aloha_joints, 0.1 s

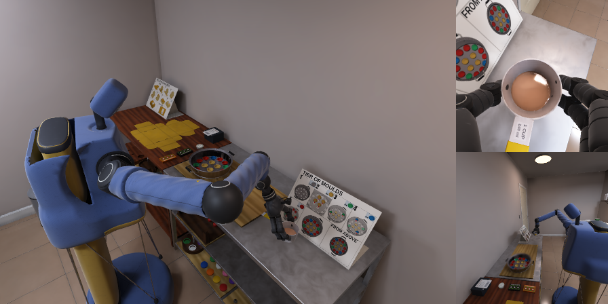R joints 131 60 -136 117 -83 -21 -72, 717 -588 143, 33 -47 -82, -83 -56 -1, 71, tips 0 -49 177, 15 46 178, -15 43 178. Torso joints 584. Base. Camera 60 -1252 1093, 39 76 -52, 90 -44 2
[2.279, 1.051, -2.370, 2.045, -1.453, -0.375, -1.264, 0.46, 0.000, -0.049, 0.177, 0.015, 0.046, 0.178, -0.015, 0.043, 0.178, 0.584, 0.000, 0.000, 0.000]

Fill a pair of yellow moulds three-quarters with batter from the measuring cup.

[2.277, 1.010, -2.347, 2.121, -1.442, -0.364, -1.252, 0.37, 0.000, -0.039, 0.176, 0.015, 0.037, 0.177, -0.015, 0.036, 0.177, 0.583, 0.000, 0.000, 0.000]
